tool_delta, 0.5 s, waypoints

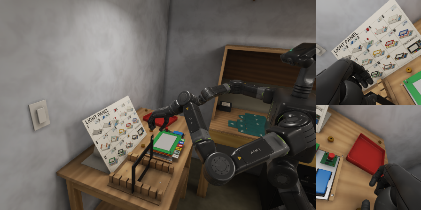R 254 535 1140, 0 100 1, -74 -1 68, 18, tips 17 24 107, 17 70 107, 6 43 74, -10 41 66, -22 39 59. L 25 439 784, -15 99 5, 93 16 -34, 21, tips 15 -29 124, 21 -65 125, 4 -65 125, -12 -65 122, -27 -67 109. Base. Camera 656, 2 37 93, 100 -6 0

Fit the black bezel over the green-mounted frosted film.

R500500500500500500501t500500500i500500500m500500500r500500499l500500500 L470487509481500502499t500500500m500501500r500500500l500500500 B500500500
